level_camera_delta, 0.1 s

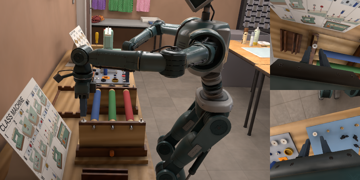R -19 567 1613, 0 100 1, 9 1 -100, 34. L -164 445 895, 0 100 1, -8 -1 100, 27. Base. Camera 651, 2 37 93, 100 -5 0

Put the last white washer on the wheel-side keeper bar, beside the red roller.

R500504500500500500500 L500500500 B500500500
